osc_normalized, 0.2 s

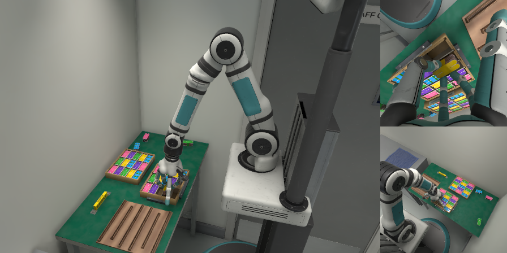R 411 7 60, 11 -1 -99, 99 -6 11, 28, tips 0 -21 147, 111 -35 131, 13 18 147, -13 18 147, -106 -34 135. Base. Camera 144 918 917, 17 -84 -51, -97 -22 4

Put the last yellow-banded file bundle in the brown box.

[0.008, -0.004, -0.022, -0.004, -0.006, 0.000, 0.70, 0.000, 0.000, 0.000, 0.000, 0.000, 0.000, 0.000, 0.000, 0.000, 0.000, 0.000, 0.000, 0.000, 0.000, 0.000, 0.000, 0.000, 0.000]
